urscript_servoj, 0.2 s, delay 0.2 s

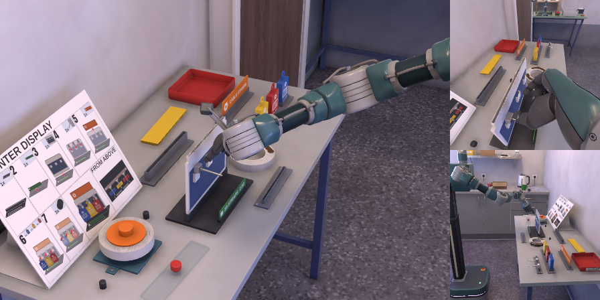R joints 58 5 -76 70 6 -111 158, 646 -18 969, 62 -8 -78, -5 -100 6, 23, tips 15 21 124, 15 73 125, 6 43 74, -10 40 66, -21 39 60. Torso joints 801. Base. Camera 50 1245 1893, 34 -76 -55, -91 -41 0
servoj([1.0151, 0.0823, -1.3310, 1.2295, 0.1085, -1.9332, 2.7587])
rq_move(195)
set_thumb([0.015, 0.021, 0.124])
set_index([0.015, 0.073, 0.125])
set_middle([0.006, 0.043, 0.074])
set_ring([-0.010, 0.040, 0.066])
set_little([-0.021, 0.039, 0.060])
set_torso([0.801])
set_base([0.000, 0.000, 0.0000])

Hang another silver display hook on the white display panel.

servoj([0.9768, 0.3393, -1.3248, 1.4442, 0.1364, -1.9009, 2.7489])
set_index([0.016, 0.073, 0.125])
set_little([-0.021, 0.039, 0.059])
set_base([0.000, 0.000, -0.0001])
